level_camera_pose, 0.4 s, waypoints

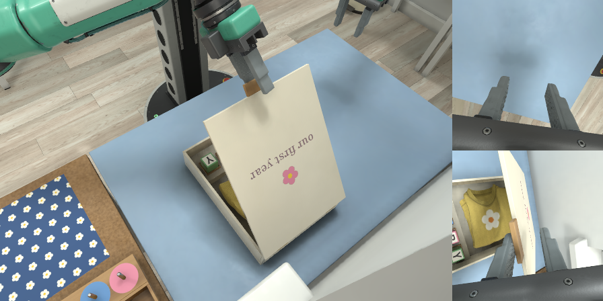R 58 387 372, 50 77 -39, 46 -62 -64, 31. L 295 472 647, 0 100 0, -70 0 71, 46. Camera 1474, 1 85 53, 100 -1 0
R514597343550577461546438436031 L574618412500600500430500571046

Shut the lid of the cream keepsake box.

R510603349553575462545436438031
